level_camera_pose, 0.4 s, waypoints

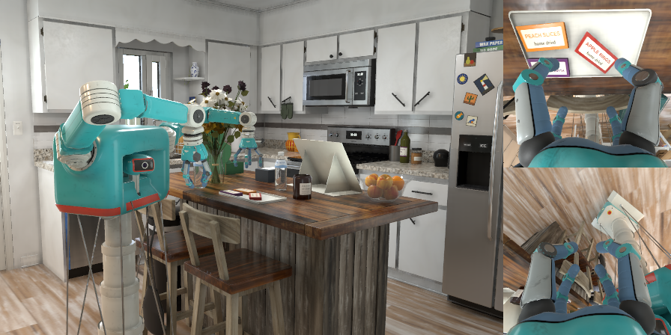R -171 219 1403, 6 98 18, -84 -4 54, 40, tips 0 -27 123, 26 0 123, 0 27 123, -26 0 123. L -15 244 2116, 1 100 -1, 99 -1 -12, 101, tips 0 57 123, 57 0 123, 0 -57 123, -57 0 123. Base. Camera 1340, 0 12 99, 100 0 0
R457555601506598518416496554040t500500500i500500500m500500500r500500500 L496561779501600499599499488101t500500500i500500500m500500500r500500500 B500500500

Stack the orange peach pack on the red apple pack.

R457555601506598518416495554040t500500499r499500500 L492577808501600499600499495101i500500501
